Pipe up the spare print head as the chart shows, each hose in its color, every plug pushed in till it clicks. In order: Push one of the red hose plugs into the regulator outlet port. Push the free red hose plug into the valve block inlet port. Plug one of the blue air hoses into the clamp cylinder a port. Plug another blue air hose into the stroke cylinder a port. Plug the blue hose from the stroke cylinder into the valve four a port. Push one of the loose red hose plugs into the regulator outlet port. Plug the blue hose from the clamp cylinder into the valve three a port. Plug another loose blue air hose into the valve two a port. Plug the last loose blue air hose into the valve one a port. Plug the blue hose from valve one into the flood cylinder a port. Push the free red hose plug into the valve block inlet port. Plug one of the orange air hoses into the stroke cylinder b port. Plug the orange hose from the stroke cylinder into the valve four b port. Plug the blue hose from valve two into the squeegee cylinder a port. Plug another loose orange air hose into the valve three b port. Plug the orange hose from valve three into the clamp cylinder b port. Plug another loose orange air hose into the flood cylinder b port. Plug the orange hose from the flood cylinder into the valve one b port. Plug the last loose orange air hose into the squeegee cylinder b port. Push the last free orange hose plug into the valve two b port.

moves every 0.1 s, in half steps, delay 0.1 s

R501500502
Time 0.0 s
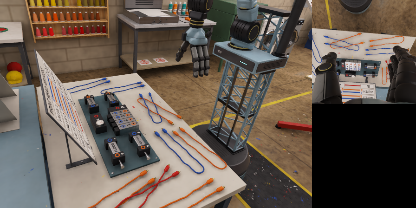C533 R548600494501600501549500413152t500408676i530590678m500590678r470590678e608463570

Ri500503499r500503499
Ri500513494r500513494
R504502501i500520490r500520490
Ri500528482r500528482
Ri500522485r500522485
Ri500515489r500515489
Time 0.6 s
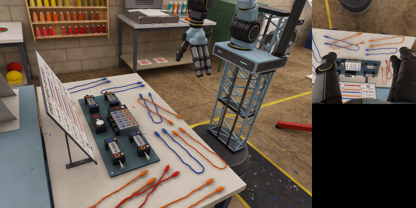C533 R548600494501600501549500413152t500407676i530613666m500590678r470613666e608463570

Ri500508494r500508494
hold
hold
B505500500
B518500500
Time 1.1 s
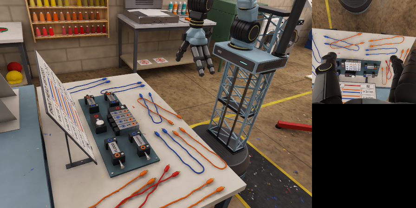C533 R548600494501600501549500413152t500407676i530625657m500590678r470625657e608463570

B534500501
B547500501
B553500501
B552500501
B544500501
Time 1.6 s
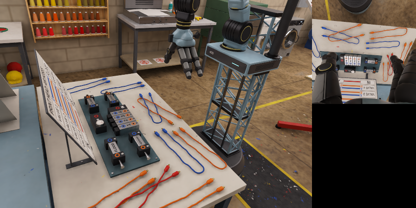C533 R528600483501600501549500413152t500407676i530625657m500590678r470625657e589463559

B530500500
hold
hold
hold
hold
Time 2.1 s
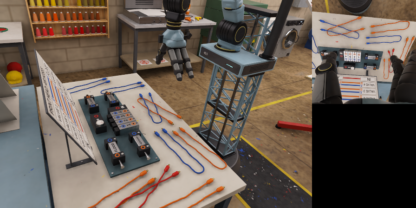C533 R522600479501600501549500413152t500407676i530625657m500590678r470625657e582463555

hold
hold
hold
hold
R503518482500508500500t500501500
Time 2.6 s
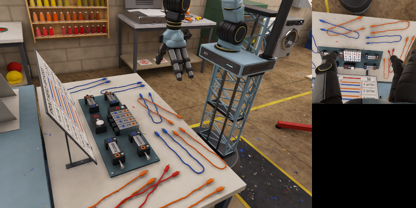C533 R522600479501600501549500413152t500407676i530625657m500590678r470625657e582463555

R507532462502518501500t500504500m500496500
R508546448504528499500t500507500m500493500
R509548444504532499500t500510500m500490500
R508548448504538501500t500511500m500490500
R508546448504542501500t500510499m500489499
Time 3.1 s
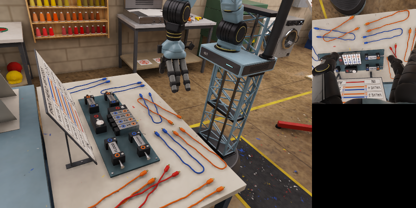C533 R523610467502600504527503404138t500418676i530625657m500580679r470625657e576470543

R509544450504544501500t500508499m500489499
R508542452506542502500t500506499m500490499
R507538458505542504500t500506500m500490500
R508536459505542504500t500506500m500490500
R508536461505544504500t500508500m500489500
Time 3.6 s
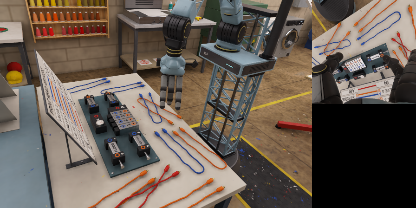C533 R524620456503600509489509401112t500428676i530625657m500563678r470625657e574478528

R507534462505544504500t500509500m500488500
R505534464505542504500t500509500m500488500
R506532466505542506500t500509500m500488498
R506532466505542506500t500508500m500488492
R507532464505542506500t500509500m500488488
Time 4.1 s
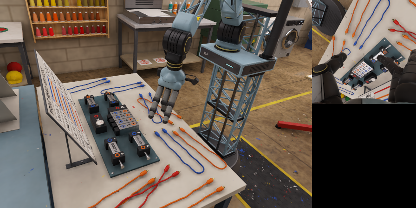C533 R525629446504599513452513413082t500439676i530625657m500545675r470625657e575487515

R504532466505544506500t500509500m500489485
R506532466506544506500t500509500m500490489
R508530467506542506500t500510496m500490494
R506530466506542506500t500511491m500490498
R506532466506542506500t500512487m500495500
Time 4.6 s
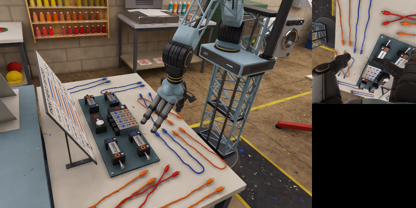C533 R526636437505598518423515438052t500453673i530625657m500528660r470625657e577496503

R506532466506542508500t500511485m500495500
R506530466506542508500t500510489
R506530466506542508500t500508494m500498500
R506532468506542508500t500507498
R507534464505542510500t500506500
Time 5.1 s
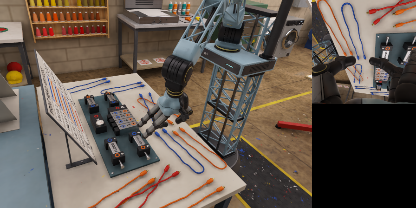C533 R527644429506597522405512472032t500468657i530625657m500524660r470625657e580508491

R507532464505542510500t500505501
R507532464507542511500t500503500i500499501m500498499r500499501
R507534464507542511500t500504499i500497503m500494498r500497503
R507536462507542511500t500502500i500499500m500501500r500499500
R508538461505542510500i500501499m500502501r500501499
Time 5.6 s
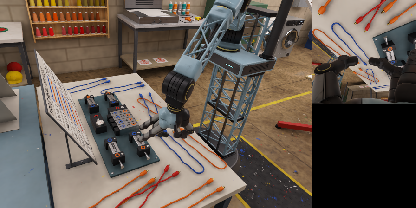C533 R528652419507596527401504510023t500474657i530623659m500521659r470623659e583522481

R506538460507542511500i500502498m500503501r500502498
R509540457507542512500
R508544454507540512500
R509548450507538512500
R509550450507538511500
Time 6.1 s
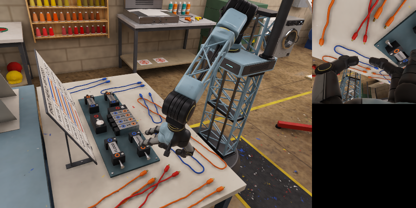C533 R529663407507595531411492545026t500474658i530625657m500523660r470625657e584542472

R510554453505534510500
R508556459503528509500
R506558475502518507500
R504556489501510504500
R502536499
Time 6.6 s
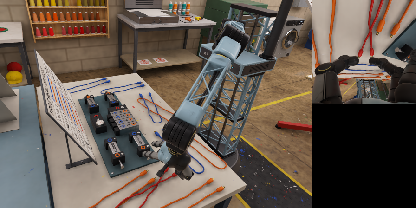C533 R530677398508594534423484562026t500474658i530625657m500523660r470625657e582565468

hold
R503500503498500499500
hold
hold
hold
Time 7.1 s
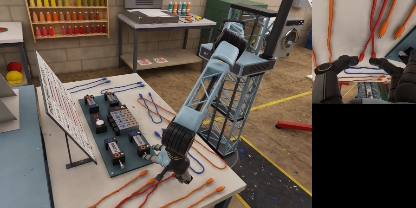C533 R530678398508594533424484563026t500474658i530625657m500523660r470625657e581566468

hold
R503498505
hold
hold
hold
R500522506500502500500t500502500m500498500
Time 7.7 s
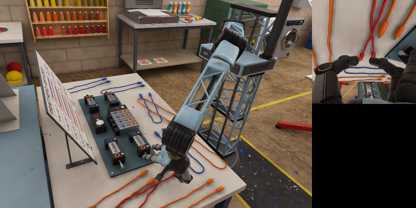C533 R530678398508594533424484563026t500474658i530625657m500523660r470625657e582566468

R499540510500504500500t500505500m500495500
R500544513t500505498i500498502m500492497r500498502
R501528509t500501500i500501500m500499500r500501500
R505518510m500498500
R503518509t500505498i500498502m500490496r500498502
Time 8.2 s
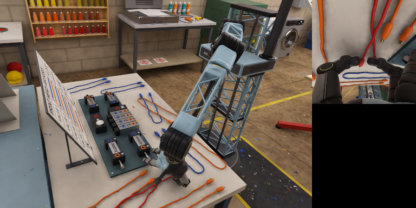C533 R530685400509594533425484564017t500478657i530625657m500518659r470625657e581570468

R504514507t500500501i500499500m500500501r500499500
Rt500502500m500498500
Rt500499502i500502498m500506503r500502498
Rt500498502i500505496r500505496
R501502504500500500500i500505496m500503501r500505496
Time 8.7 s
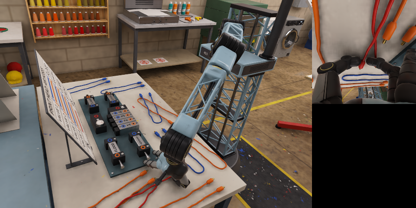C533 R530687400509594533425485564013t500480656i530620661m500517659r470620661e581570468

Rt500502501m500496500
Rt500504501m500495500
R503504505
Rt500504501m500495500
Rt500503501m500495500
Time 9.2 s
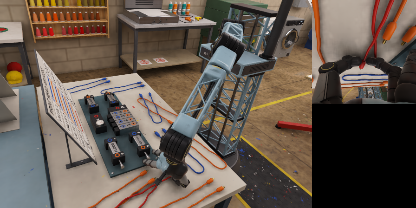C533 R530687400509594533425485564007t500484657i530623658m500514660r470623658e581570468

Rt500503501m500495500
Rt500497501m500498500
Rt500503499i500499500m500492496r500499500
Rt500508496i500496503m500485491r500496503
Rt500512494i500493506m500481487r500493506
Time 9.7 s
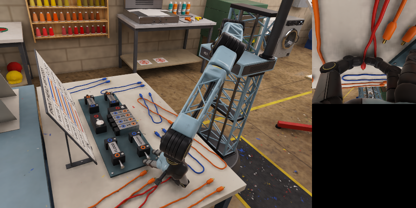C533 R530687400509594533425485564001t500485657i530621660m500510660r470621660e581570468

R501494504i500493505m500483489r500493505
R503476505i500493505m500482488r500494504
R503460503t500510495i500493505r500495504
R503454503t500509495i500492505m500483489r500492505
R501464502t500505497i500492505m500488493r500492505
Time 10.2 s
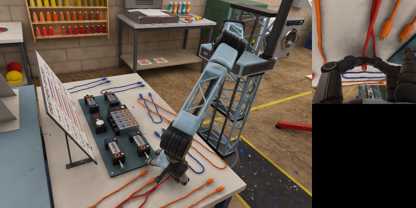C533 R530682400509594533425485564000t500488656i530611668m500509660r470611668e582565468

Rt500504499i500493504m500491495r500494503
Ri500494504r500495503
Rt500504498i500495503m500490494r500496502
Rt500505498r500495502
R500496506i500499500r500497501
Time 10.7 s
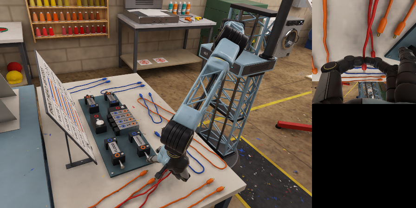C533 R530679400509594533425485564000t500487657i530601674m500509661r470601674e582563468

R483486520r500497501
R462472536i500499500r500496502
R436468558495500503500i500497501
R420470572493500504500e466450523
R410472581489500509500t500505497i500497501m500489493e470440524
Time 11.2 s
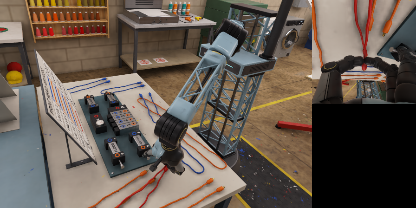C533 R521674408508595531425485564000t500487657i530598675m500510661r470595676e578551472

R409474579486498512500t500506497i500497501m500487492
R411472580478498516500t500508496m500485491
R410474581473498519500t500509495m500484489
R411472579468496524500t500510494m500482488e483418543
R414474576463496526500t500511494m500480487
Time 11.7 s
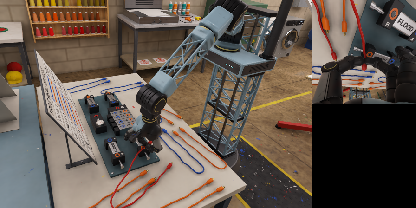C533 R498668428496599514426488566000t500488657i530595676m500509661r470595677e575528482

R425476569462496528500
R432480565463496526500
R439484557465496525500
R451486546471498520500
R465490533476498516500
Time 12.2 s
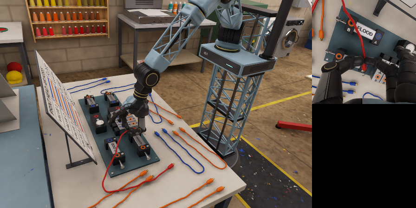C533 R479663443474595484425491566000t500488657i530595676m500509661r470595677e564509500

R475492526481498513500t500511493
R475494526481498513500
R473494527481498513500
R472494529482498511500t500513492m500480487
R473494527480498511500
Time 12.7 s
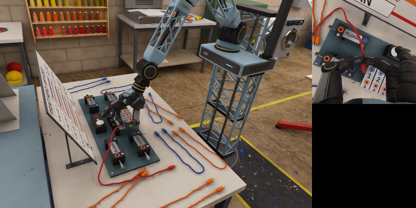C533 R472661449464588469425492566000t500487658i530595676m500509661r470595677e549504517

R473492525479498513500e409518592
R472494529479498513500e415524587
R473494527479496513500e422530583
R473494525479496513500e425534582
R473494527478496512500e431538575
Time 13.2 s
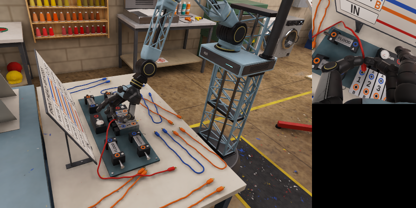C533 R465659455455577455424494565000t500487658i530595676m500509661r470595677e532506539

R467494532475496513500e432542578
R456492541471496518500e428552587
R447488551466496521500e426562592
R436486560461494524500e432568586
R427486568459492525500e436578581
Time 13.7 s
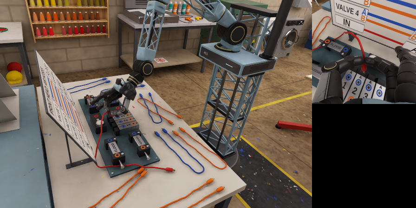C533 R453655464446557438423497564000t500487659i530595676m500509661r470595677e518514559

R422490572461492524500e434588586
R423504573469494518500e439590584
R438522560479496513500
R467542532489498507500
R491546510495500503500
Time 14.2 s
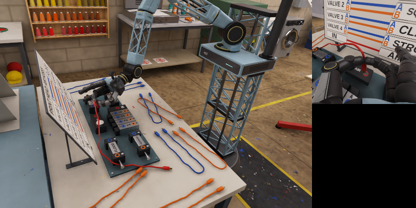C533 R436655479443532425420500561000t500487659i530595676m500508661r470595677e507530576

R501532502
hold
Rt500512492
Rt500509495i500499501m500486492r500499500
Rt500506496m500490494
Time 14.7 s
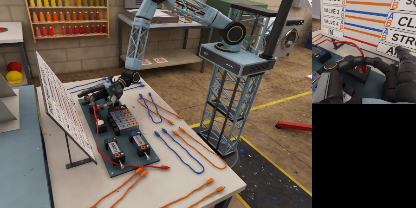C533 R435660480442530424421500561000t500487659i530595676m500508661r470595677e505534576

hold
Rt500505497i500502499m500493496r500503499
Ri500508496r500508496
R501502498i500511494r500511495
R497506489t500505497i500510494r500510495
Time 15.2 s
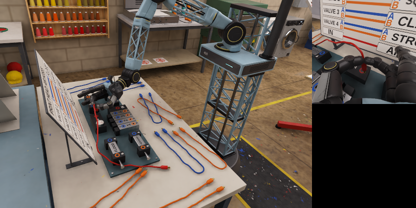C533 R435660480442531424421500561000t500487659i530598675m500509661r470598675e505534576

R496508484i500508496r500508496
Ri500505497r500505497
hold
Ri500501499
Rr500501499
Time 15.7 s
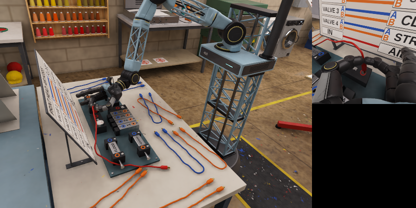C533 R434661478442531424421500561000t500487659i530608669m500509661r470608670e505535575

hold
hold
R502504494
R502508486
R502510486
R500508492
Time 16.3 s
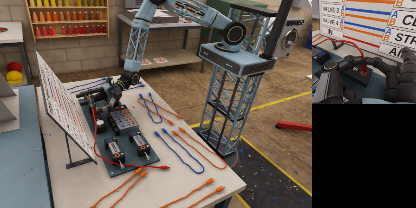C533 R434662476442531424421500561000t500487659i530608669m500509661r470609669e505537573

R501510498
R502512501
R503514503
R503512503
R505508504
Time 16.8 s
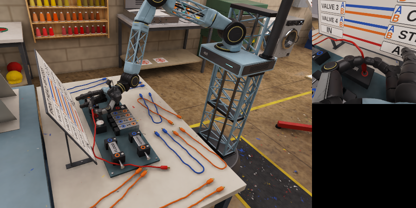C533 R434665476442530424421500561000t500487659i530608669m500509661r470609669e504539573

Ri500501500
R508504509i500502499r500501499
R509504511i500502499r500503498
R510504514i500503498
R512506514i500503498r500504498
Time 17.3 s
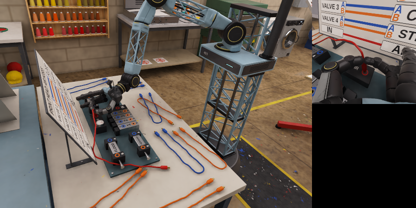C533 R435664476442530424421500561000t500487659i530610668m500509661r470610668e504539573

R509506519i500503498r500503498
R506508523i500503498r500503498
R503510518
R503512509i500501499m500492495r500501499
Rt500506497i500499500m500491495r500499501
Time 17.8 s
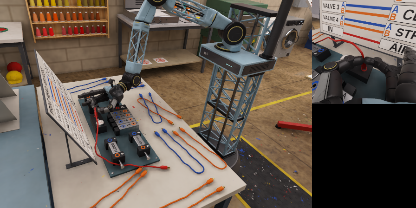C533 R436664479442530424421500561000t500487659i530614665m500509662r470614665e504538575

Rt500506496i500498501m500490494r500498501
Rt500507496i500497502r500497502
Ri500497502m500489493r500496502
hold
R503510505t500508495m500487492
R503514505r500501500
